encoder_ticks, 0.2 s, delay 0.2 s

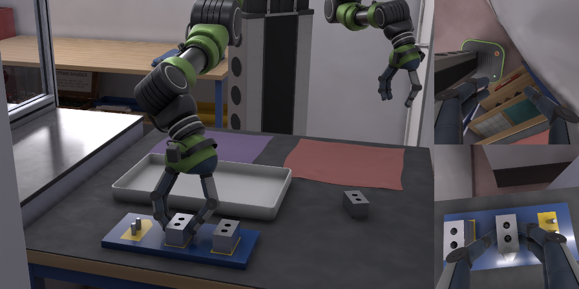R joints 45 38 46 43 -66 70, 616 -664 39, 28 -31 -91, -72 -69 2, 24, tips 0 -20 145, 12 22 146, -12 22 146. L joints -18 -39 139 -11 -63 -156, 278 168 69, -3 -6 -100, 100 6 -3, 57, tips 0 38 146, 12 -36 146, -12 -36 146. Torso joints 727. Base. Camera 1398 -1026 493, -82 45 -34, 48 88 0
2560,2478,2577,2538,1292,2847,24,0,-20,145,12,22,146,-12,22,146,1848,1609,3624,1918,1329,274,57,0,38,146,12,-36,146,-12,-36,146,727,0,0,2048

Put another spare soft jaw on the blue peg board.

2560,2477,2576,2539,1294,2846,33,0,-25,144,12,27,146,-12,27,146,1848,1609,3624,1918,1329,274,58,0,38,146,12,-37,146,-12,-37,146,727,0,0,2048
